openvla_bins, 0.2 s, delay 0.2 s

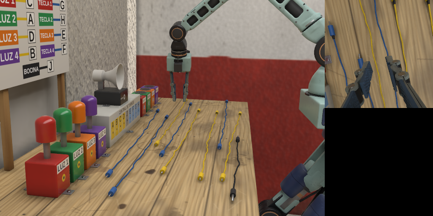R 72 -51 1611, 3 89 45, 99 4 -14, 30. Base. Camera 1205, 1 -98 -22

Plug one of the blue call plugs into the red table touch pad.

128 128 128 128 128 128 56 144 129 128
